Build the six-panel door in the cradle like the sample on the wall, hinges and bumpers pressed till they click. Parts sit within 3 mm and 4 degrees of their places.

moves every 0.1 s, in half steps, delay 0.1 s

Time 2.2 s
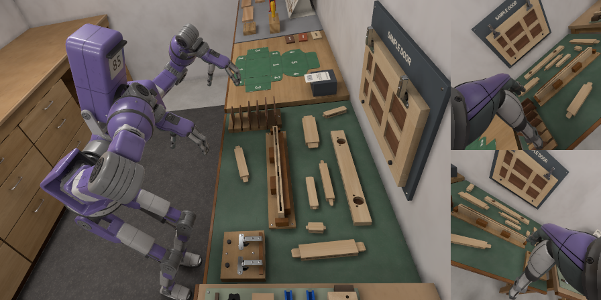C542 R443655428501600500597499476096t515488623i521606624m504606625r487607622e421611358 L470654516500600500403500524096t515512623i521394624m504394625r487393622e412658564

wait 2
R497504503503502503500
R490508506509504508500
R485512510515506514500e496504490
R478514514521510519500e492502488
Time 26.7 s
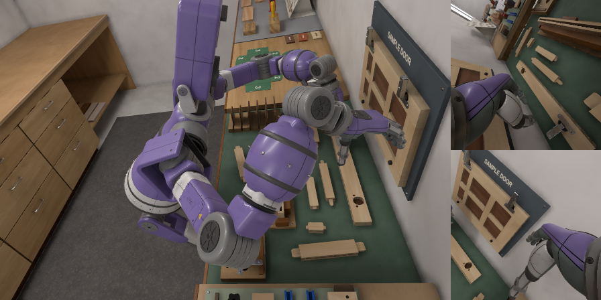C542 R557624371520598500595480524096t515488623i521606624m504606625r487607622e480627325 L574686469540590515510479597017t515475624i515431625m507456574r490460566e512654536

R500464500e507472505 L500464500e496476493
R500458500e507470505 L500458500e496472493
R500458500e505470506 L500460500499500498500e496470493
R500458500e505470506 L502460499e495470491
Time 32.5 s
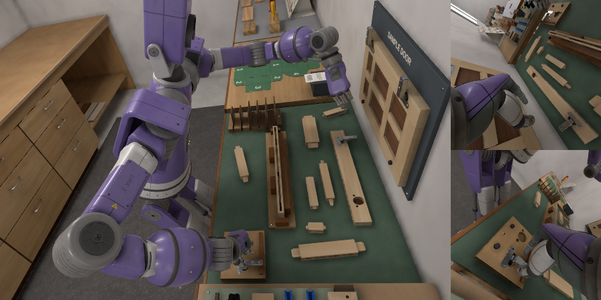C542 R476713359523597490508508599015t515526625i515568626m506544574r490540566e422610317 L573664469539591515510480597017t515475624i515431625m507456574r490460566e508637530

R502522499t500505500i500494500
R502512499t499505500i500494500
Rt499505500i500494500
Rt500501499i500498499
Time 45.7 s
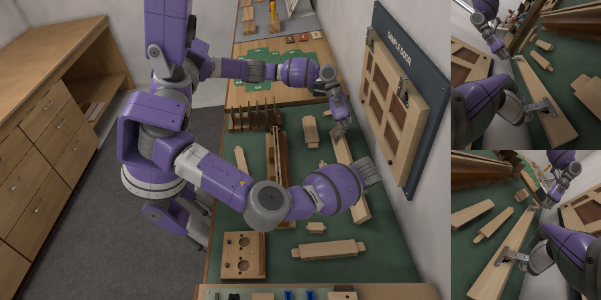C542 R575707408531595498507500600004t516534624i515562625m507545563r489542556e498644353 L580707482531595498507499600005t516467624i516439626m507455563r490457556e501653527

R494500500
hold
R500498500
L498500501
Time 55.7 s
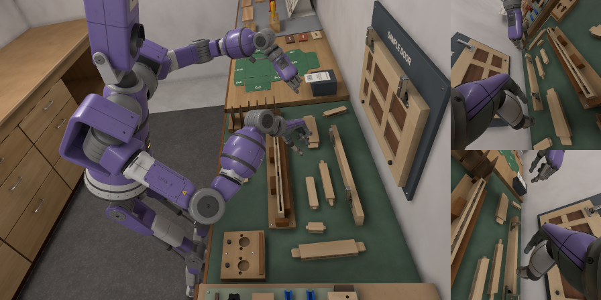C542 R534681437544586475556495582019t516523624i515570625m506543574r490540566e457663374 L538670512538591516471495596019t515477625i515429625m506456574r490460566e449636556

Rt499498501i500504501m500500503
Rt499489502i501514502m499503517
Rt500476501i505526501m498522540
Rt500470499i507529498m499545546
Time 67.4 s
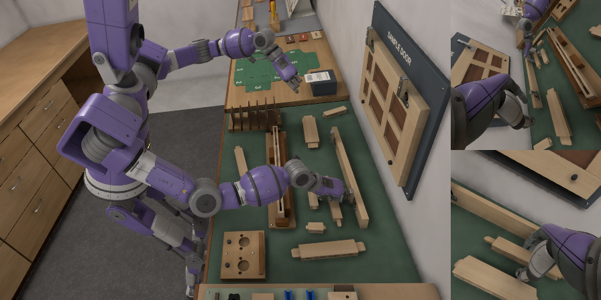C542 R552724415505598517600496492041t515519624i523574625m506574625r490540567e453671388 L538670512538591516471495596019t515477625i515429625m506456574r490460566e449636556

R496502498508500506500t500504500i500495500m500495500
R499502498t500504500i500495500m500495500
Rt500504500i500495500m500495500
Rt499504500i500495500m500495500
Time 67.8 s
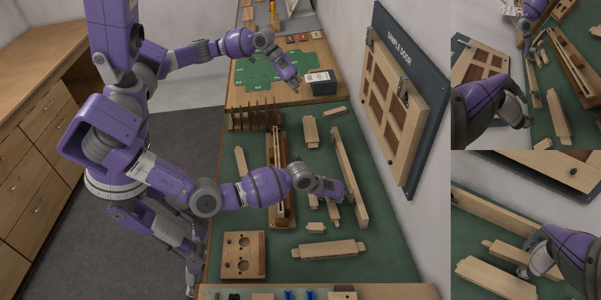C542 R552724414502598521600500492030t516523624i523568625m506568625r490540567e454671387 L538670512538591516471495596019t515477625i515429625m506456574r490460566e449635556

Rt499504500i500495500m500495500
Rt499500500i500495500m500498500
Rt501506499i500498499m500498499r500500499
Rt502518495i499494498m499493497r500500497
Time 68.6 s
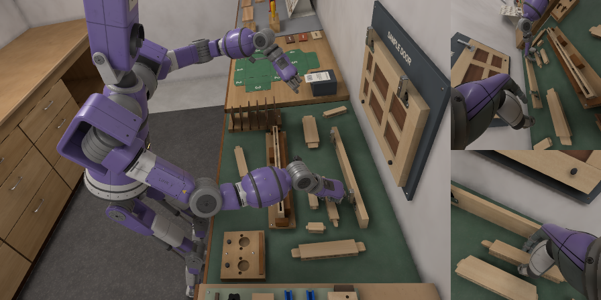C542 R552724415502598521600500492021t515528624i523564625m506564625r490540563e454671387 L538670512538591516471495596019t515477625i515429625m506456574r490460566e449636556

R500482500r500500497
R500464500t502526491r500501497
R498444504499498498500
R494426511495494494500m498486494r500501497e497494479
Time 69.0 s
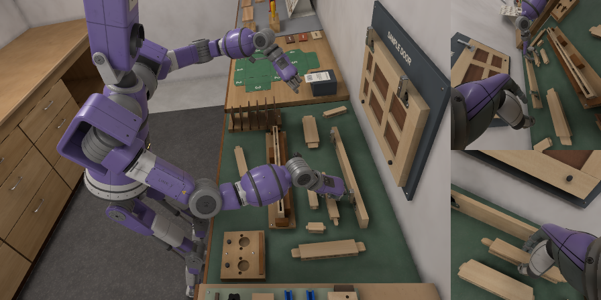C542 R552719415502598521600500492021t515529624i523564625m507564625r490541559e454671386 L538670512538591516471495596019t515477625i515429625m506456574r490460566e449636556

R482416531483484483500e493494464
R468416554473476475500e488502471
R458424568468472472500r500501499e488508486
R458424573467470471500
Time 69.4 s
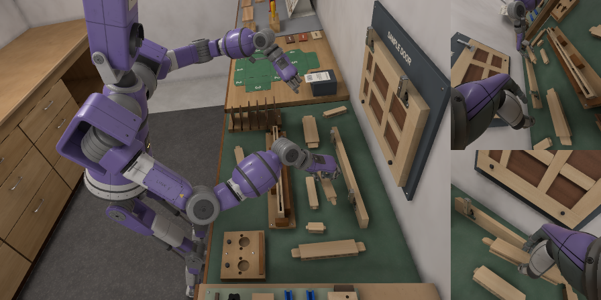C542 R547701423514599507599485506021t515528624i523564625m505564625r490542557e452670380 L538671512538591516471495596019t515477625i515429625m506456574r490460566e449635556

R458432573467470471500
R455436576465468469500
R455444576465470469500
R455452576467470471500
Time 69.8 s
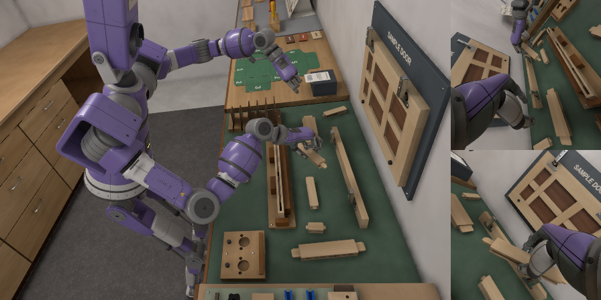C542 R537684440541590486587467537021t515528624i523564625m505564625r490543556e451672382 L538670512538591516471495596019t515477625i515429625m506456574r490460566e449635556

R452458579467470471500
R453464575467470471500
R455470573465470469500
R456476572467470468500e512492514
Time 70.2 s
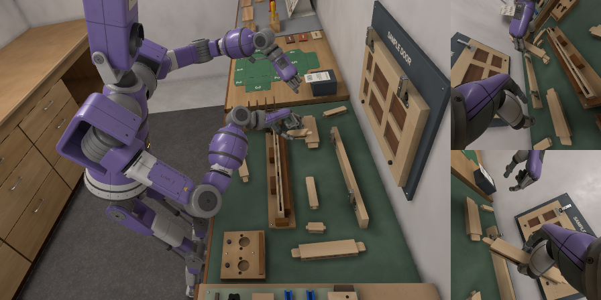C542 R529676454561576477570462561021t515528624i523564625m505564625r490543556e452672385 L538670512538591516471495596019t515477625i515429625m506456574r490460566e449635556

R457484569467468471500
R460494564467470471500
R461500562467470471500
R463508555467470471500
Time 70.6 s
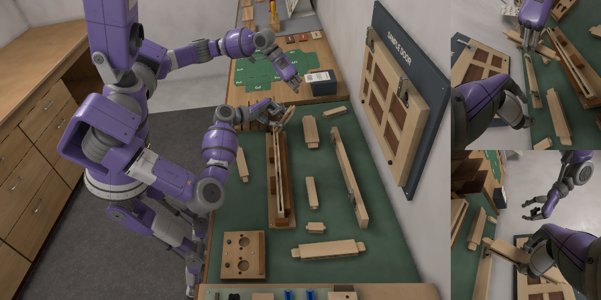C542 R520672469582552477544467583021t515528624i523564625m505564625r490543556e454670388 L538670512538591516471495596019t515477625i515429625m506456574r490460566e449635556

R467514550467468471500
R473522542467468473500t501526491m500487495r500501499
R476534534468470475500
R483542526473476478500
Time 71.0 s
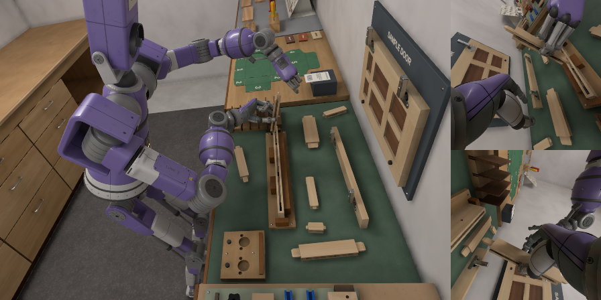C542 R513676481596526489515486598021t515528624i523564625m506564625r490543556e455669388 L538670512538591516471495596019t515477625i515429625m506456574r490460566e449635556

R491544513485486486500
R497540503495494497500
R500526500
hold
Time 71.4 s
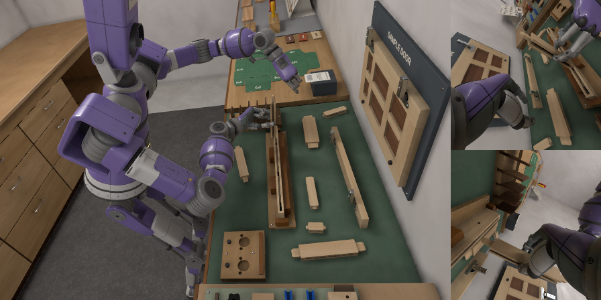C542 R512684483598519494508493599021t515528624i523564625m506564625r490544555e454671387 L538670512538591516471495596019t515477625i515429625m506456574r490460566e449635556

R500500500
hold
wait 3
R502500499499498496500
R502500499498496491500
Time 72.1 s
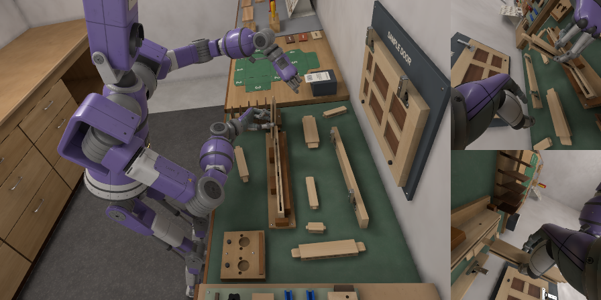C542 R512684483598519494508493599021t515528624i523564625m506564625r490544555e454671387 L538670512538591516471495596019t515477625i515429625m506456574r490460566e449635556

R503500497496494490500
R503502497495494491500
R503500500
hold
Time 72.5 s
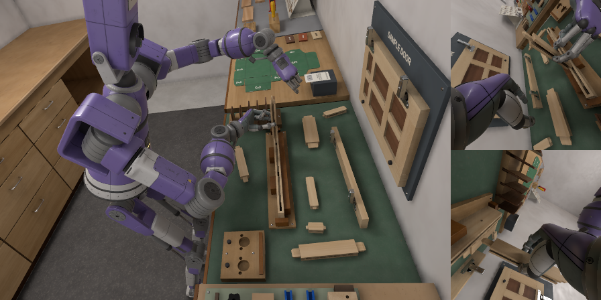C542 R513684482599512497504495600021t515528624i523564625m506564625r490544555e454670386 L538670512538591516471495596019t515477625i515429625m506456574r490460566e449635556

hold
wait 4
R500498500502500499500
hold
R500500500
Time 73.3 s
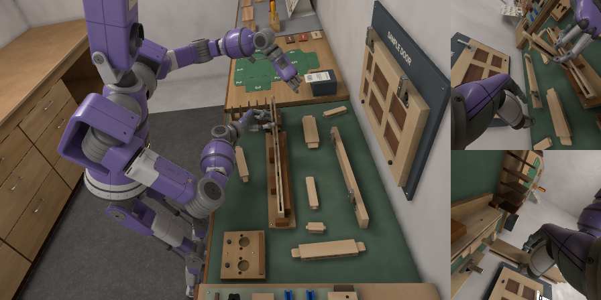C542 R513683483599512497503495600021t515528624i523564625m506564625r490544555e454670386 L538670512538591516471495596019t515477625i515429625m506456574r490460566e449635556

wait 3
R500502500
R500504500498498501500
R500506500
R500508500
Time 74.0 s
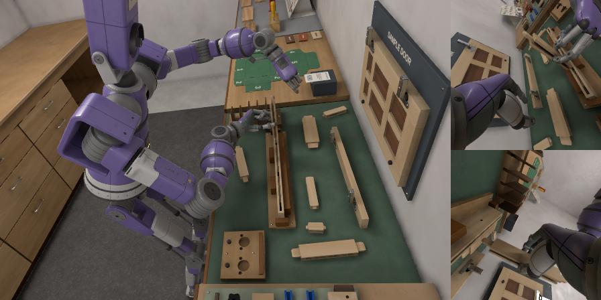C542 R513684483599512498503495600021t515528624i523564625m506564625r490544555e454670386 L538670512538591516471495596019t515477625i515429625m506456574r490460566e449635556

R499512498
R500512500t500526491
R500510500
R500510500
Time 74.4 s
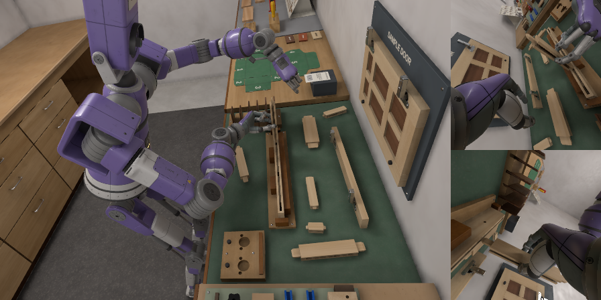C542 R513686482599512498503495600021t514528624i523563625m506564625r490544555e453671386 L538670512538591516471495596019t515477625i515429625m506456574r490460566e449635556

R500512500
R500512500
R500510500
R500510500t503526491m500486494
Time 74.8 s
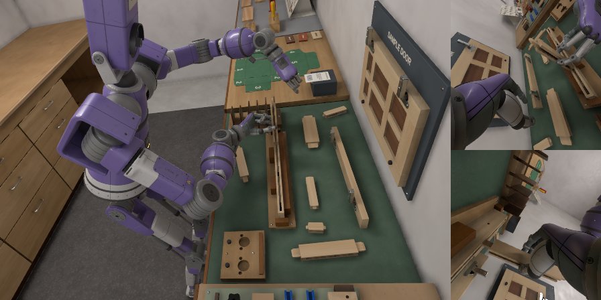C542 R513689482599512498503495600021t513528624i523563625m506564625r490544555e452672386 L538670512538591516471495596019t515477625i515429625m506456574r490460566e449635556

R499514498
R500498497
Rt506525491
hold
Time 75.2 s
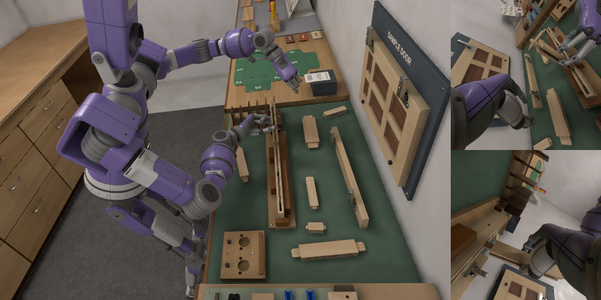C542 R512689483599512498502495600020t512528624i523563625m507564625r490544555e451673386 L538670512538591516471495596019t515477625i515429625m506456574r490460566e449635556

R500500500
hold
hold
R500492500t506526491
R500482500
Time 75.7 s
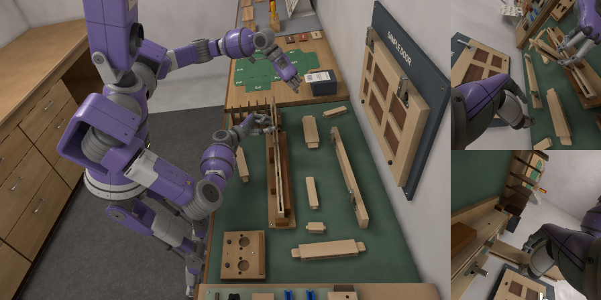C542 R513689482599512498503495600020t513528624i523563625m507564625r490544555e451672386 L538670512538591516471495596019t515477625i515429625m506456574r490460566e449635556

R500482500504502499500
R498490501509502498500
R498496501509500498500
R500498500507500496500
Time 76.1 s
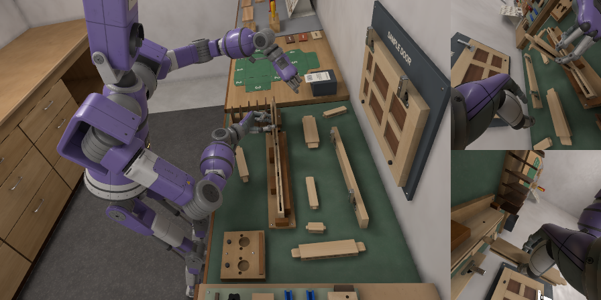C542 R512686483599512498503491600020t516528624i523563625m507563625r490544555e451673386 L538670512538591516471495596019t515477625i515429625m506456574r490460566e449635556

hold
hold
hold
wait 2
R500502500494500500500
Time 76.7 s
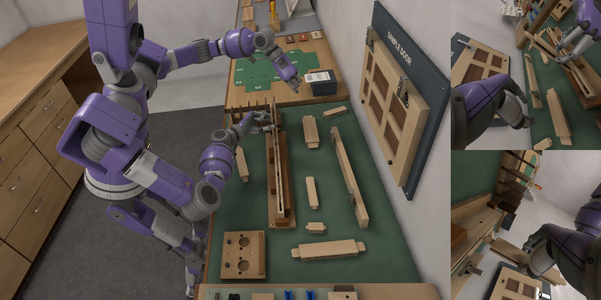C542 R513685482599510498503489599020t516528624i523563625m507563625r490544555e450673386 L538670512538591516471495596019t515477625i515429625m506456574r490460566e449635556

R500504500483502499500
R498504501482502500500
R500506503
R500510500497500500500
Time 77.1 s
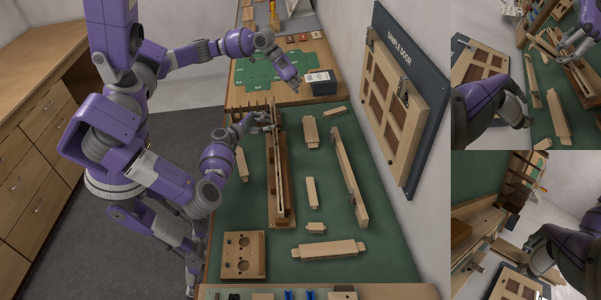C542 R512686483599510496504499600020t516528624i523563625m507563625r490544555e452672387 L538670512538591516471495596019t515477625i515429625m506456574r490460566e449635556

R502514499
R502512499
R500510500t502526491m498488495
R500510500
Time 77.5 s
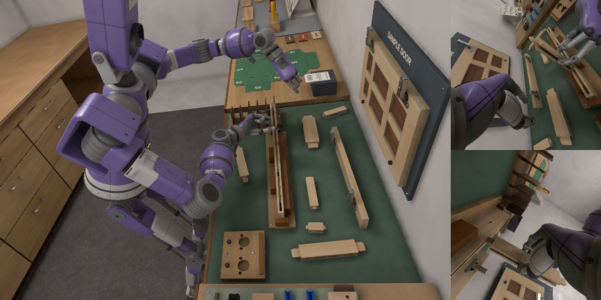C542 R513689482599510496504499600020t516528624i523563625m507563625r490544555e451673387 L538670512538591516471495596019t515477625i515429625m506456574r490460566e449635556

R500512500
R500512500
R498512501e501500502
R498512501
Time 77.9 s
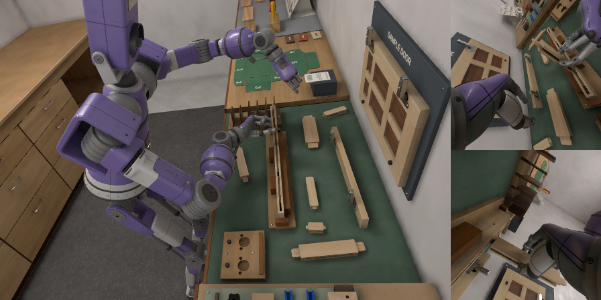C542 R513691483599510496504499600020t515528624i523563625m506563625r490544555e450674388 L538670512538591516471495596019t515477625i515429625m506456574r490460566e449635556

R500512500
R500510500
R500500500
hold
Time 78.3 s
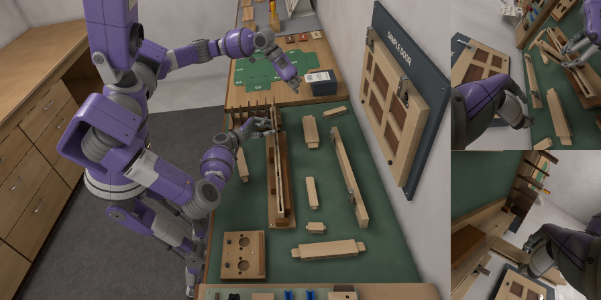C542 R513693483600509496504499600020t514528624i523563625m505563625r490544555e450674388 L538670512538591516471495596019t515477625i515429625m506456574r490460566e449635556

hold
hold
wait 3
Lt500501500i500498501m500500501
Lt500509501i501488502m499499513
